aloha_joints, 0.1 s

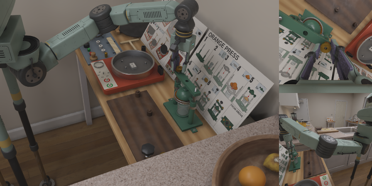R joints -35 106 78 68 79 107 94, 822 -11 216, 0 0 -100, -75 66 0, 28. Torso joints 608. Base. Camera 529 -994 947, 10 75 -65, 99 -12 1
[-0.607, 1.847, 1.358, 1.195, 1.380, 1.866, 1.646, 0.23, 0.608, 0.000, 0.000, 0.000]

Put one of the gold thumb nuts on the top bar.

[-0.611, 1.859, 1.380, 1.195, 1.363, 1.851, 2.131, 0.09, 0.609, 0.000, 0.000, 0.000]
